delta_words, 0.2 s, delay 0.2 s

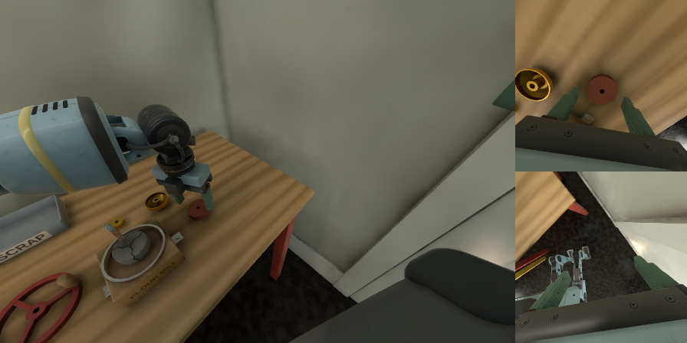R 319 63 201, 0 100 0, 93 0 35, 110. L -163 359 272, 0 100 0, 97 0 -24, 73. Base. Camera 407, 0 68 73, 100 0 0

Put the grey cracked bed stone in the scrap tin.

R right 0 L left 33 up 52 near 51 ccw 1 B500500500
